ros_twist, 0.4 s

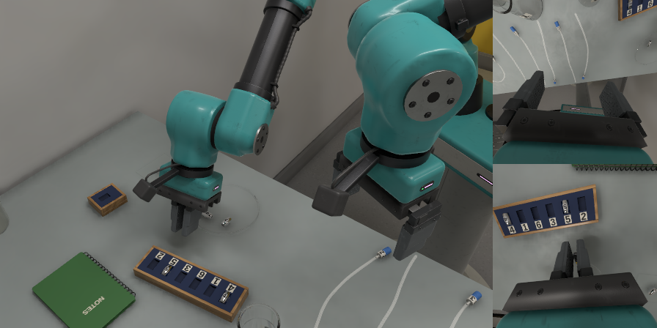R 795 -53 62, 31 18 -93, 51 -86 0, 10. L 658 221 260, 0 0 -100, 0 -100 0, 94. Camera 974 453 664, -39 -64 -66, -85 52 -1

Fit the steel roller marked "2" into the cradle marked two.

right_twist: {linear: {x: 0.170, y: 0.050, z: -0.007}, angular: {x: 0.06, y: -0.10, z: -0.01}}
right_gripper: {position: 0.000}
left_twist: {linear: {x: 0.000, y: 0.000, z: 0.000}, angular: {x: 0.00, y: 0.00, z: 0.00}}
left_gripper: {position: 0.094}
